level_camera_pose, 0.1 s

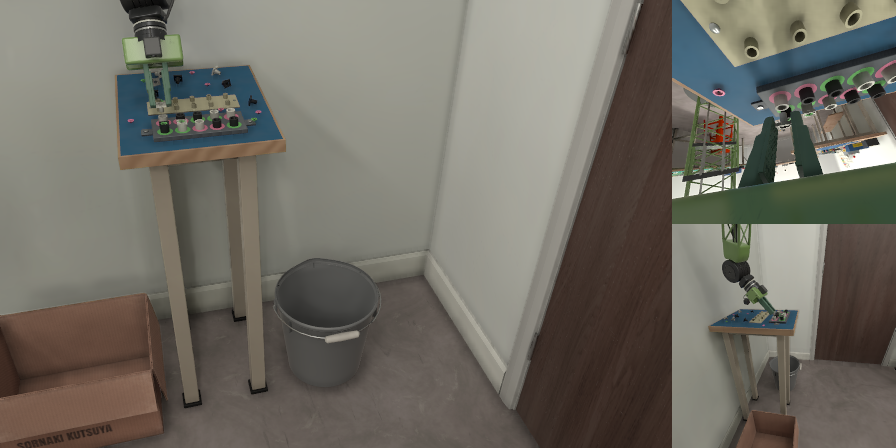R -326 559 1160, 18 77 -61, 96 -1 27, 19. Camera 1401, 2 58 81, 100 -4 0
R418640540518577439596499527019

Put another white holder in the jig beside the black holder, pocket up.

R419640540518575436596500528014
